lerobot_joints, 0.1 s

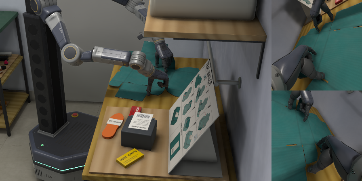R joints 21 54 -48 45 71 -61 -57, 646 -125 16, 5 7 -100, 54 84 9, 62, tips 16 -9 122, 15 92 125, 6 44 74, -10 41 66, -22 39 59. L joints 34 60 -87 75 57 -48 5, 577 81 16, 0 0 -100, -79 61 0, 53, tips 16 0 124, 15 -93 125, 6 -43 74, -10 -41 66, -22 -39 59. Torso joints 551. Base. Camera 1252 -1682 985, -37 78 -50, 90 43 1
{"right_j1.pos": 21.3, "right_j2.pos": 54.3, "right_j3.pos": -48.1, "right_j4.pos": 44.6, "right_j5.pos": 71.1, "right_j6.pos": -60.9, "right_j7.pos": -56.7, "right_grip.pos": 65, "right_thumb_x.pos": 15.8, "right_thumb_y.pos": -9.4, "right_thumb_z.pos": 122.5, "right_index_x.pos": 15.0, "right_index_y.pos": 91.9, "right_index_z.pos": 125.3, "right_middle_x.pos": 6.0, "right_middle_y.pos": 43.8, "right_middle_z.pos": 74.0, "right_ring_x.pos": -9.9, "right_ring_y.pos": 40.5, "right_ring_z.pos": 66.4, "right_little_x.pos": -21.6, "right_little_y.pos": 39.0, "right_little_z.pos": 59.4, "left_j1.pos": 34.3, "left_j2.pos": 59.8, "left_j3.pos": -87.2, "left_j4.pos": 74.7, "left_j5.pos": 57.3, "left_j6.pos": -47.7, "left_j7.pos": 4.7, "left_grip.pos": 55, "left_thumb_x.pos": 15.8, "left_thumb_y.pos": -0.4, "left_thumb_z.pos": 124.4, "left_index_x.pos": 14.8, "left_index_y.pos": -92.8, "left_index_z.pos": 125.3, "left_middle_x.pos": 6.5, "left_middle_y.pos": -43.4, "left_middle_z.pos": 74.3, "left_ring_x.pos": -9.9, "left_ring_y.pos": -40.5, "left_ring_z.pos": 66.0, "left_little_x.pos": -21.7, "left_little_y.pos": -38.7, "left_little_z.pos": 59.3, "t1.pos": 551.2, "forward.pos": 0.0, "left.pos": 0.0, "turn_left.pos": 0.0}

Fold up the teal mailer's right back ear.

{"right_j1.pos": 22.6, "right_j2.pos": 52.7, "right_j3.pos": -48.9, "right_j4.pos": 44.3, "right_j5.pos": 74.1, "right_j6.pos": -59.3, "right_j7.pos": -59.8, "right_grip.pos": 59, "right_thumb_x.pos": 17.6, "right_thumb_y.pos": -3.0, "right_thumb_z.pos": 123.2, "right_index_x.pos": 15.0, "right_index_y.pos": 93.9, "right_index_z.pos": 125.3, "right_middle_x.pos": 6.0, "right_middle_y.pos": 43.8, "right_middle_z.pos": 73.6, "right_ring_x.pos": -9.9, "right_ring_y.pos": 40.6, "right_ring_z.pos": 66.6, "right_little_x.pos": -21.3, "right_little_y.pos": 39.0, "right_little_z.pos": 58.9, "left_j1.pos": 34.3, "left_j2.pos": 59.2, "left_j3.pos": -87.7, "left_j4.pos": 74.1, "left_j5.pos": 57.0, "left_j6.pos": -47.2, "left_j7.pos": 4.4, "left_grip.pos": 52, "left_thumb_x.pos": 15.1, "left_thumb_y.pos": -1.6, "left_thumb_z.pos": 124.6, "left_index_x.pos": 14.9, "left_index_y.pos": -90.3, "left_index_z.pos": 126.1, "left_middle_x.pos": 6.5, "left_middle_y.pos": -43.4, "left_middle_z.pos": 74.8, "left_ring_x.pos": -10.0, "left_ring_y.pos": -40.6, "left_ring_z.pos": 65.3, "left_little_x.pos": -21.4, "left_little_y.pos": -38.7, "left_little_z.pos": 59.4, "t1.pos": 549.2, "forward.pos": 0.0, "left.pos": 0.0, "turn_left.pos": 0.0}
